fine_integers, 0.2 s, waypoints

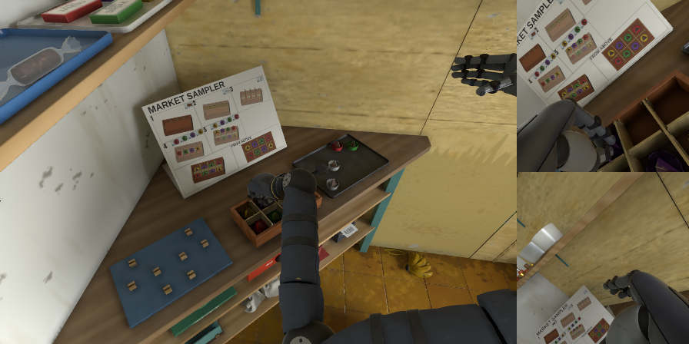R 440 3 418, 52 84 -19, 85 -53 0, 96, tips 15 -12 123, 21 106 124, 4 106 125, -13 107 122, -28 104 102. L 602 384 54, 12 11 -99, -97 -21 -14, 0, tips 14 -41 124, 24 -53 126, 7 -54 125, -10 -41 61, -22 -40 55. Camera 125 591 693, 65 -26 -71, -41 -91 -3
43999,342,41795,-17819,-9893,-14634,9600,1496,-1203,12307,2110,10564,12424,396,10632,12533,-1253,10668,12163,-2813,10436,10223,60157,38361,5407,-23293,18631,-323,0,1437,-4050,12449,2429,-5289,12606,651,-5382,12548,-984,-4098,6067,-2172,-4044,5468

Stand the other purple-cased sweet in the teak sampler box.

43991,349,41797,-17819,-9895,-14636,9600,1492,-1200,12307,2113,10562,12425,393,10631,12533,-1256,10666,12164,-2815,10434,10224,60165,38371,5535,-23291,18627,-325,581,1437,-3598,12448,2429,-5743,12607,652,-5837,12550,-995,-4111,6153,-2141,-4049,5452
